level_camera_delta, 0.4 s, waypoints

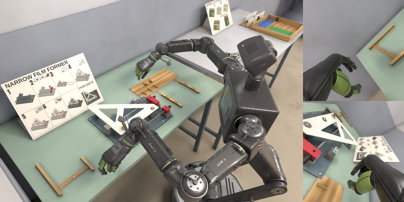R -28 844 1161, -29 95 8, -72 -16 -68, 6, tips 15 32 124, 16 62 125, 7 44 75, -10 40 66, -22 39 59. L -132 842 516, -11 98 -15, 79 18 59, 43, tips 15 -18 124, 24 -75 126, 6 -76 125, -10 -40 66, -21 -39 59. Base. Camera 980, 3 67 75, 100 -5 0

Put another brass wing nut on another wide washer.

R516573597498455467499t500500500i500500500m500500500r500500500l501500500 L500500500500500500499t500500500i500500500m500499500r500500500l501500500 B500500500
